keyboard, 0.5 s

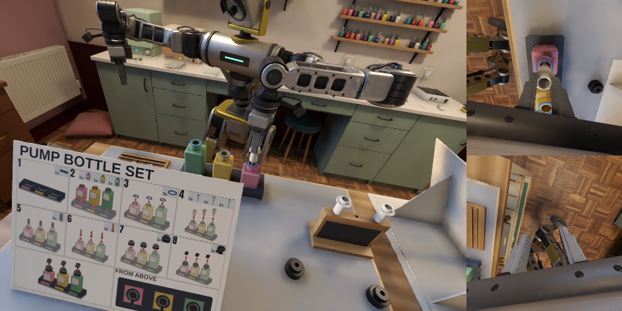R -381 309 799, 0 100 0, -37 0 93, 45. L 106 346 491, 0 100 0, -39 0 -92, 21. Base. Camera 533, 7 62 78, 99 -11 0

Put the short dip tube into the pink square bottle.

L> d1 f11 s1 x3
